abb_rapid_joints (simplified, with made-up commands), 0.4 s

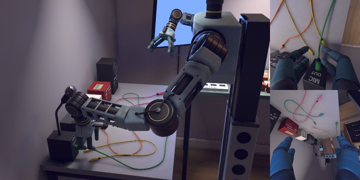R joints 112 132 -103 138 118 -79 -145, 291 -321 296, 31 60 -74, -89 46 0, 112, tips 19 -66 131, 19 66 131, -19 66 131, -19 -66 131. L joints 34 45 -36 81 -108 85 107, 501 275 80, 0 -34 -94, -1 94 -34, 32, tips 19 24 131, 19 -24 131, -19 -24 131, -19 24 131. Torso joints 751. Base. Camera 137 1140 717, 18 -89 -41, -98 -19 -2
T_ROB_R: MoveAbsJ [112.2,131.5,-102.8,137.7,117.6,-78.7,-145.1], v10, fine, tool0;
T_ROB_R: g_MoveTo 111.7;
T_ROB_R: Set_thumb [18.6,-65.9,131.1];
T_ROB_R: Set_index [18.6,65.7,131.2];
T_ROB_R: Set_middle [-18.6,65.8,131.2];
T_ROB_R: Set_ring [-18.6,-65.8,131.2];
T_ROB_L: MoveAbsJ [33.6,45.3,-35.8,81.5,-107.8,84.9,107.5], v10, fine, tool0;
T_ROB_L: g_MoveTo 31.9;
T_ROB_L: Set_thumb [18.7,24.0,130.8];
T_ROB_L: Set_index [18.6,-24.1,130.9];
T_ROB_L: Set_middle [-18.6,-24.1,131.0];
T_ROB_L: Set_ring [-18.6,24.3,131.1];
Set_torso [750.5];
Set_base [0.0,0.0,0.0];

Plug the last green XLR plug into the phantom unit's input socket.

T_ROB_R: MoveAbsJ [112.2,131.4,-102.8,137.6,117.5,-78.6,-145.0], v10, fine, tool0;
T_ROB_R: Set_thumb [18.6,-65.8,131.2];
T_ROB_R: Set_middle [-18.6,65.7,131.2];
T_ROB_R: Set_ring [-18.6,-65.7,131.2];
T_ROB_L: MoveAbsJ [28.9,49.3,-41.3,106.0,-109.9,90.5,108.4], v300, fine, tool0;
T_ROB_L: g_MoveTo 31.7;
T_ROB_L: Set_thumb [18.7,23.9,130.7];
T_ROB_L: Set_index [18.6,-24.4,131.1];
T_ROB_L: Set_middle [-18.6,-23.5,131.3];
T_ROB_L: Set_ring [-18.6,24.5,130.9];
Set_base [0.1,0.0,0.0];
